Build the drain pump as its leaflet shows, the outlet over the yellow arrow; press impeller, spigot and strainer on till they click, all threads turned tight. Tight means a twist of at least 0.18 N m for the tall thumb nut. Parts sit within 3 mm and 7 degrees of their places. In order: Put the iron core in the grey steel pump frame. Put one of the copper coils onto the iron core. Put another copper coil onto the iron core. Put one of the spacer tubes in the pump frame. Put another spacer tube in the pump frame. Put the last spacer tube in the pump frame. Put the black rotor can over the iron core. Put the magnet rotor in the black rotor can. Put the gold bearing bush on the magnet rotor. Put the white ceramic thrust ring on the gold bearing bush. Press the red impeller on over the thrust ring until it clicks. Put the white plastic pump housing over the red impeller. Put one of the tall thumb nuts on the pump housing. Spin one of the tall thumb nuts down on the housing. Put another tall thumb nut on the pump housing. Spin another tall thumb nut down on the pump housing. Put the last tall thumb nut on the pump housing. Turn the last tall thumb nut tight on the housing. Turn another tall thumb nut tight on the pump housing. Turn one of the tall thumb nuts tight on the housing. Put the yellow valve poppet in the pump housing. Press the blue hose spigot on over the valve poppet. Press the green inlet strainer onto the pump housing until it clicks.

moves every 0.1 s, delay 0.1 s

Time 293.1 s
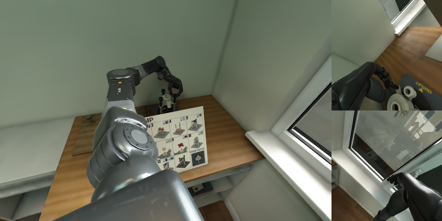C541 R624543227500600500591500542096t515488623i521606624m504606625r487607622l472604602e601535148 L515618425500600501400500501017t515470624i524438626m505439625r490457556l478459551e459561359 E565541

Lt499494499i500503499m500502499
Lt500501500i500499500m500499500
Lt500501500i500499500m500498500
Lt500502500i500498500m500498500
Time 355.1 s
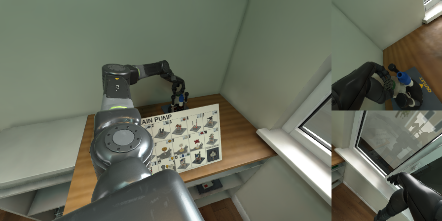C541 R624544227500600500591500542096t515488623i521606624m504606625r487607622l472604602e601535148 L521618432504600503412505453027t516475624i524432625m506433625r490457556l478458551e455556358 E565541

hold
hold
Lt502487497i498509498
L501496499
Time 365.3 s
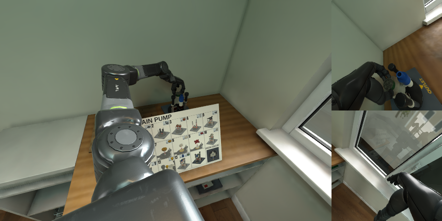C541 R624544227500600500591500542096t515488623i521606624m504606625r487607622l472604602e601536148 L521620432507600503412507453031t514477624i525430625m507431625r489457556l478458551e454557358 E565541

L501487498497500507500t500507501i499495500r500501503
L502492499t501505501m500496500r501502507l501502506
L501496499499500503500t501500500r500500504l500501503
Lr500500504l500500503
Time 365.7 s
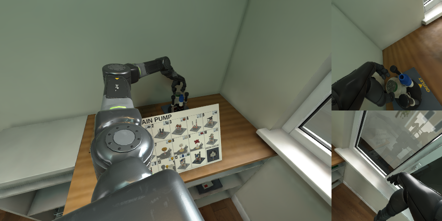C541 R624544227500600500591500542096t515488623i521606624m504606625r487607622l472604602e601536148 L521615432501600500412501453045t515483624i524424626m507423625r490459561l478460556e456556359 E565541

Lt500499500r500500502l500500502
Lr500500502
Lr500500502
Lt500498500i499503500m500502500r500501502l501501502
Lt500495500i499506500m500505500
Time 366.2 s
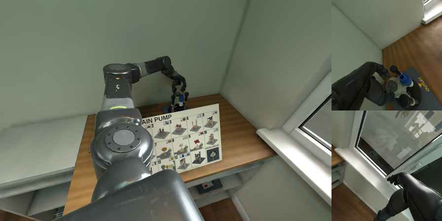C541 R624544227500600500591500542096t515488623i521606624m504606625r487607622l472604602e601536148 L521615432500600500412500453043t515482624i524424626m507424625r490459565l478460558e457556359 E565541

hold
Lt500496500i500506500m500505500
Lt500496500i500506500m500505500
Lt500496500i500506500m500505500
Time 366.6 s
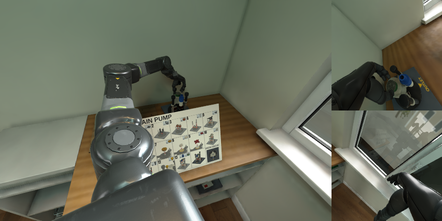C541 R624544227500600500591500542096t515488623i521606624m504606625r487607622l472604602e601536148 L521615432500600500412500453030t515477624i523432626m507430625r490460566l479461560e457556359 E565541

Lt500496500i500506500m500505500
Lt500496500i500506500m500505500
Lt500496500i500506500m500505500
Lt500495500i500506500m500505500
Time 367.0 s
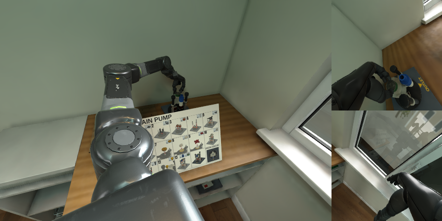C541 R624544227500600500591500542096t515488623i521606624m504606625r487607622l472604602e601536148 L521615432500600500412500453019t515472624i523440626m507437625r490460566l479461560e457556359 E565541

Lt500495500i500506500m500505500
Lt500495500i500506500m500505500
Lt500495500i500506499m500505500
Lt499495500m500505500
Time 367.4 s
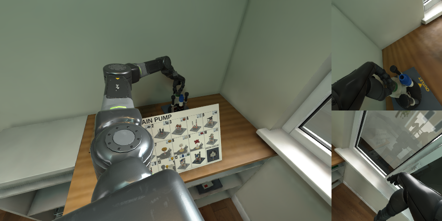C541 R624544227500600500591500542096t515488623i521606624m504606625r487607622l472604602e601536148 L521615432500600500412500453006t516466625i524447626m507443625r490460566l479461560e457556359 E565541

Lt499495500m500505500
Lt500495500i500501500m500505500
L500499499t500495500
L500501499t500497500i500500501m500501500
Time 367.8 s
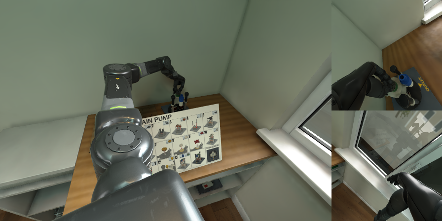C541 R624544227500600500591500542096t515488623i521606624m504606625r487607622l472604602e601536148 L521615432500600500412500453000t515461625i524449625m507449625r490460566l479461560e457556359 E565541

L500503499t501493498i499503499m499503499r500500499l500499499
L500505499t501486494i498507497m499507496r500500497l500500498
L500504499t502480492i497510496m499510495l501500497
L500505498t502481492r500500497l501499497
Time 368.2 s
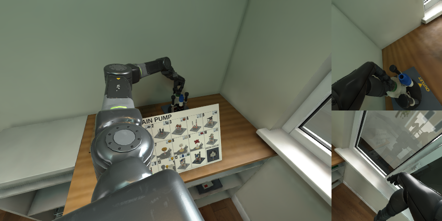C541 R624544227500600500591500542096t515488623i521606624m504606625r487607622l472604602e601536148 L521617432500600500412500453000t515457624i523450625m506451624r490460564l479461558e457557359 E565541

L500507499500500500500t503480492i498510496m499509496r500500497l501499497
L499508499m499509495r500500497
L500510499r500500497l500500498
L500512499t502485494i497506497m499506497r500499497l500500498
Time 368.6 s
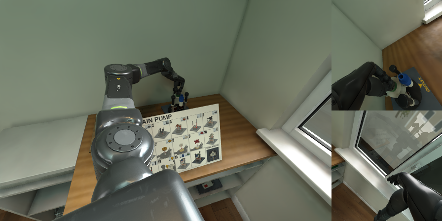C541 R624544227500600500591500542096t515488623i521606624m504606625r487607622l472604602e601536149 L521617433501600500412501452000t516456624i525452625m507452624r490460560l479460555e457557360 E565541

L500513499t501487495m499505498l500500498
L500515499t501486494m499506497l500499498
L500517500t503483493i497508497m500507496r500499499
L500518500r500499499
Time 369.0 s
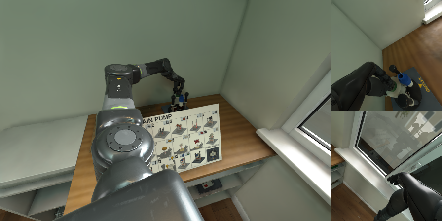C541 R624544227500600500591500542096t515488623i521606624m504606625r487607622l472604602e601536150 L521617433502600501412502452000t515456623i524451625m506451625r490459558l479460553e458557360 E565541

Lr500499499l500499499
L501502503500500500500t502486494i498507497m499506497
hold
hold
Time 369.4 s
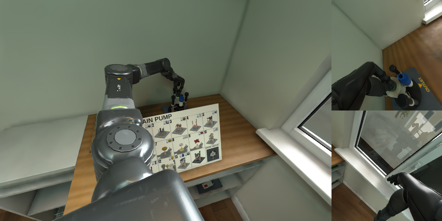C541 R624544227500600500591500542096t515488623i521606624m504606625r487607622l472604602e601536149 L521617433502600501412502452000t515456624i524451625m506451625r490458557l478458551e457557359 E565541

Lt502481492i497509496m499508495
hold
Lr499499499
L500501500499500501500t502485494i498506497m499505497r499500500
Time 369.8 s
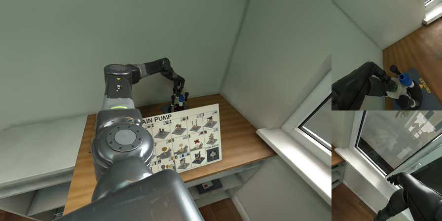C541 R624544227500600500591500542096t515488623i521606624m504606625r487607622l472604602e601535149 L521617433502600501412502452000t516456624i523450625m507452624r490458557l478458551e457557359 E565541

L499498499499500503500t500501499i501493500m500493500r500502502l501501503
L498497498t499520501i501480501m501479502r500502507l501503505
Lt499527501i502475501m500475501r500501505l500502504
Li500480500m499479501r500500503l500501503
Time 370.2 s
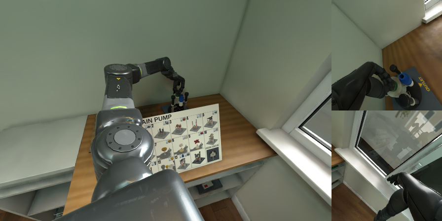C541 R624544227500600500591500542096t515488623i521606624m504606625r487607622l472604602e601535148 L520617432500600500412500452022t515471624i524434626m508434626r490460562l479461556e457557359 E565541

Li499488499r500500502l500500502
Li499496499r500500502
Li500499500r500500502l501500502
L500498499i500501500r500500502
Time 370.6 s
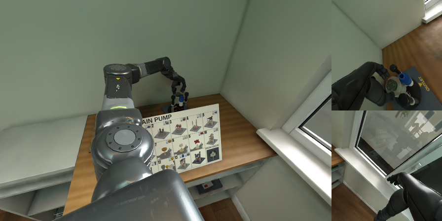C541 R624544227500600500591500542096t515488623i521606624m504606625r487607622l472604602e601536148 L521616432500600500412500452045t515483624i524423625m506423626r490459565l479461559e457557359 E565541

Ll500500502
Ll500500501
L501500498500501500500
L501502498
L501505498
L500508499
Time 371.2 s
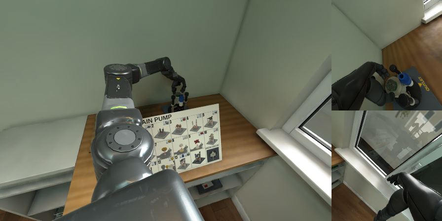C541 R624544227500600500591500542096t515488623i521606624m504606625r487607622l472604602e601536148 L521617432500600500412500453045t515483624i524424625m506423626r490459566l479461559e457557359 E565541

L500507499
hold
hold
hold
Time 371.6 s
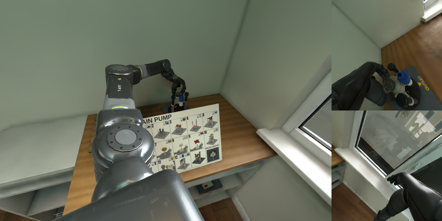C541 R624544227500600500591500542096t515488623i521606624m504606625r487607622l472604602e601536148 L521620432500600500412500453045t515483624i524424625m506423626r490459566l479461559e458557359 E565541

Lt500497500i500503500m500503500
Lt500495500i500505500m500505500
Lt500495500m500505500
Lt500496500i500505500m500506500
Lt500496500i500505500m500506500
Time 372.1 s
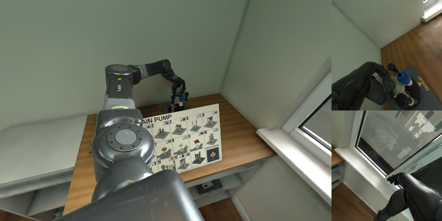C541 R624544227500600500591500542096t515488623i521606624m504606625r487607622l472604602e601536148 L521620432500600500412500453035t515478624i524428625m506428626r490459566l479461559e458557359 E565541

Lt500496500m500506500
Lt500499500i500502500m500506500
Lt501493498i499503499m500504498l500500499
L500499498t501484496i499507498m500507497r500500497l501500497
Lt502480495i499509498m500508496
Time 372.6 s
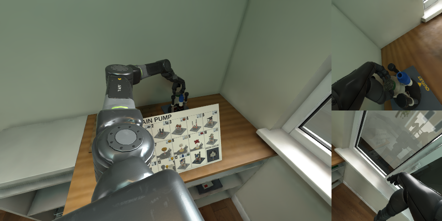C541 R624544227500600500591500542096t515488623i521606624m504606625r487607622l472604602e601535148 L521620432500600500412500453029t515476624i524432625m506433625r490459565l479461558e458557359 E565541

Lt501485496i499507498m500507497r500500497
L500497498t501484496i499508498m499508497r500500497l501499497
L500496498
Lt502483496r500500497
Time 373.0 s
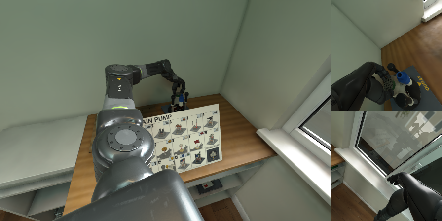C541 R624544227500600500591500542096t515488623i521606624m504606625r487607622l472604602e601536148 L521620432500600500412500453027t515475624i524432625m506433625r490460561l479460555e458557359 E565541

Lt502481495i499509498m500510497r500499497l500500498
Lt502479494i498510498m500511496l500500498
Lt502478493i498511497r500499497l500500498
Ll500499498
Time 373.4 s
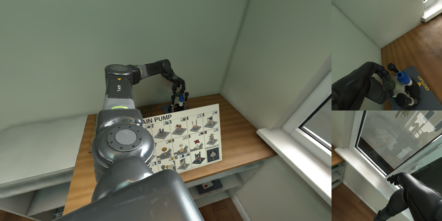C541 R624544227500600500591500542096t515488623i521606624m504606625r487607622l472604602e601536147 L521620432500600500412500453027t515475624i523432625m506433625r490459557l479460552e457557359 E565541

Lr500499498
hold
hold
L500498498
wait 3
Lt502487497i499507499m500507498
Lt500498500i500501500m500501500
Lt500501500i500499500m500499500
Lt500501500i500499500m500498500
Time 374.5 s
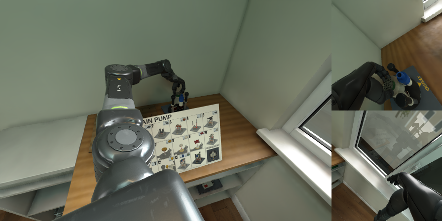C541 R624544226500600500591500542096t515488623i521606624m504606625r487607622l472604602e601536147 L521620432500600500412500453028t514476624i524432625m506433626r490458556l479459551e457557359 E565541

Lt500501500i500498500
Lt500502500i500498500m500498500
Lt501507500i500493500m500491500r500501502l500501502
Lt501511500i500489500m500487499r500501504l500501503
Lt501509500m500490499l500501506
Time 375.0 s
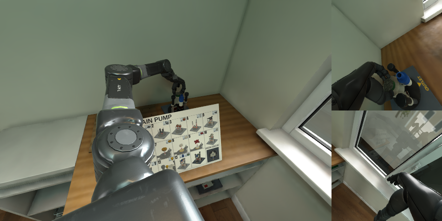C541 R624544227500600500591500542096t515488623i521606624m504606625r487607622l472604602e601536148 L521620432500600500412500453040t515481624i524426626m506426626r490459557l478460552e457557359 E565541

Lt500505500r500501506
Lm501499500
Lr500500504l500500502
L499493498r500500502l500500502
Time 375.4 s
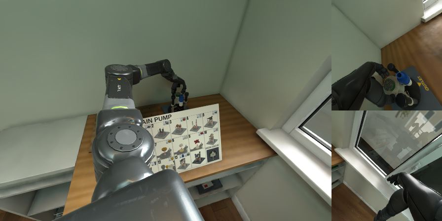C541 R624544227500600500591500542096t515488623i521606624m504606625r487607622l472604602e601536148 L521620432500600500412500453054t515488624i524419625m506418625r491460563l478460557e457557359 E565541

L499481496r500500502
L498467492
L497458488l501501501
L496454484
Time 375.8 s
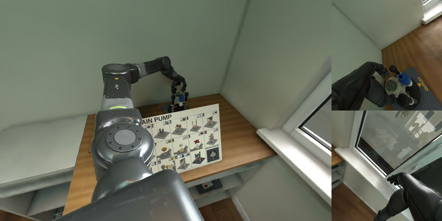C541 R624544227500600500591500542096t515488623i521606624m504606625r487607622l472604602e601535148 L520611430500600500412500453055t515488624i524419625m507418625r491460566l478460559e453555357 E565541

L496454483
L496454483
L496455483
L496462484
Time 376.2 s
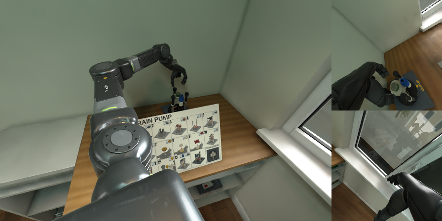C541 R624544227500600500591500542096t515488623i521606624m504606625r487607622l472604602e601536148 L519594424500600500412500453055t515488624i524419625m507418625r491460566l479461560e447553355 E565541

L497481488
L499497492
hold
L500501498
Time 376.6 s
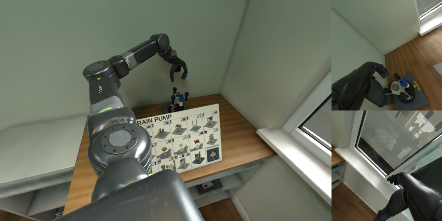C541 R624544227500600500591500542096t515488623i521606624m504606625r487607622l472604602e601536148 L518587420500600500412500453055t515488624i524419625m507418625r491460566l479461560e445553354 E565541

hold
hold
hold
hold
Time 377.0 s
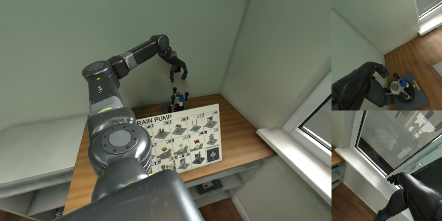C541 R624544227500600500591500542096t515488623i521606624m504606625r487607622l472604602e601536148 L518588420500600500412500453055t515488624i524419625m507418625r491460566l479461560e445553354 E565541

hold
hold
hold
hold
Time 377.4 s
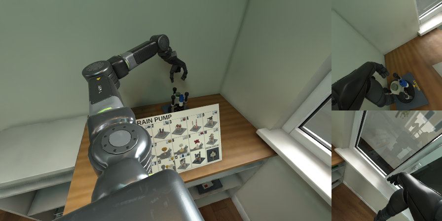C541 R624544227500600500591500542096t515488623i521606624m504606625r487607622l472604602e601536148 L518588420500600500412500453055t515488624i524419625m507418625r491460566l479461560e445553354 E565541

hold
hold
hold
hold
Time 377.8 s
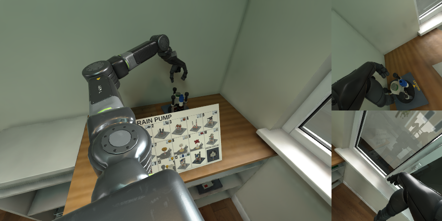C541 R624544227500600500591500542096t515488623i521606624m504606625r487607622l472604602e601536148 L518588420500600500412500453055t515488624i524419625m507418625r491460566l479461560e445553354 E565541

done
